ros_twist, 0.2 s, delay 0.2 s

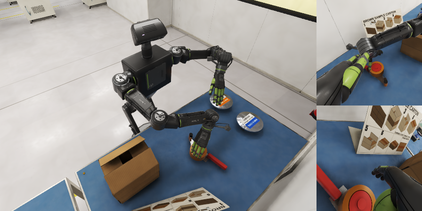R 553 -24 916, -3 8 -100, 34 -94 -9, 96, tips 15 -23 117, 21 116 118, 4 117 119, -12 117 116, -28 114 95. L 387 171 1134, -30 -33 -89, -85 53 9, 29, tips 56 -104 74, 27 -144 97, 4 -153 102, -18 -144 98, -39 -120 89. Base. Camera 759 -520 1851, -52 41 -75, 65 76 -3

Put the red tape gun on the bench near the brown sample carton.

right_twist: {linear: {x: -0.011, y: 0.001, z: -0.129}, angular: {x: 0.00, y: 0.00, z: 0.00}}
right_gripper: {position: 0.096}
right_thumb: {thumb_x: 0.000, thumb_y: 0.000, thumb_z: 0.000}
right_index: {index_x: 0.000, index_y: 0.000, index_z: 0.000}
right_middle: {middle_x: 0.000, middle_y: 0.000, middle_z: 0.000}
right_ring: {ring_x: 0.000, ring_y: 0.000, ring_z: 0.000}
right_little: {little_x: 0.000, little_y: 0.000, little_z: 0.000}
left_twist: {linear: {x: 0.000, y: 0.000, z: 0.000}, angular: {x: 0.00, y: 0.00, z: 0.00}}
left_gripper: {position: 0.029}
left_thumb: {thumb_x: 0.000, thumb_y: 0.000, thumb_z: 0.000}
left_index: {index_x: 0.000, index_y: 0.000, index_z: 0.000}
left_middle: {middle_x: 0.000, middle_y: 0.000, middle_z: 0.000}
left_ring: {ring_x: 0.000, ring_y: 0.000, ring_z: 0.000}
left_little: {little_x: 0.000, little_y: 0.000, little_z: 0.000}
cmd_vel: {linear: {x: 0.000, y: 0.000}, angular: {z: 0.00}}
